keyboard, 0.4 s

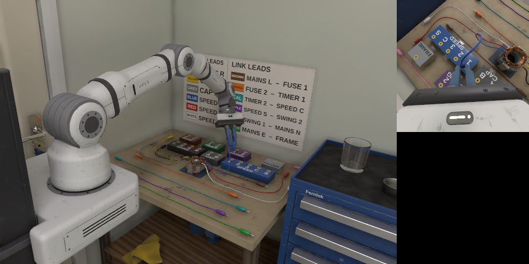R 156 510 1195, 15 81 -56, -97 0 -25, 11. Base. Camera 602, 1 36 93, 100 -3 0

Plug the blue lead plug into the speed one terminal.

> a1 f7 k1 x10
